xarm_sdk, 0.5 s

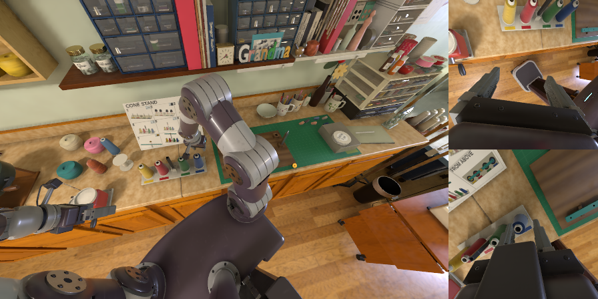R 430 -218 179, 19 -20 -96, -73 -69 0, 41. L 360 224 278, 13 -42 -90, -69 -68 22, 94. Base. Head -38 56. Camera -2 -43 827, 44 -35 -83, -62 -79 0
right.set_servo_cartesian([430.3, -218.3, 179.4, -179.8, -16.2, -46.8])
right.set_gripper_position(373)
left.set_servo_cartesian([359.9, 223.6, 278.0, 166.2, -22.0, -40.1])
left.set_gripper_position(850)
base.move(0.0, 0.0, 0.0)
head.move(-38.2, 56.0)

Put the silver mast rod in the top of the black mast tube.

right.set_servo_cartesian([380.3, -330.6, 184.4, -180.3, -16.5, -66.4])
right.set_gripper_position(454)
left.set_servo_cartesian([360.1, 223.0, 278.3, 166.3, -22.0, -40.2])
